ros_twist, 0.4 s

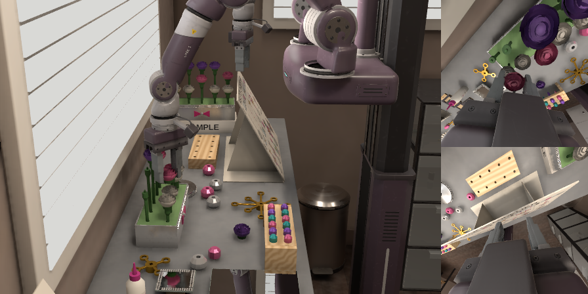R 271 -358 309, 0 0 -100, -26 -97 0, 51. L 443 267 177, -1 0 -100, -76 -65 1, 41. Base. Camera 249 1563 741, 5 -93 -35, -100 -5 0

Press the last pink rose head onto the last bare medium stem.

right_twist: {linear: {x: -0.001, y: 0.000, z: 0.000}, angular: {x: 0.00, y: 0.00, z: 0.00}}
right_gripper: {position: 0.051}
left_twist: {linear: {x: 0.117, y: 0.026, z: 0.036}, angular: {x: -0.01, y: 0.00, z: -0.38}}
left_gripper: {position: 0.031}
cmd_vel: {linear: {x: 0.000, y: 0.000}, angular: {z: 0.000}}
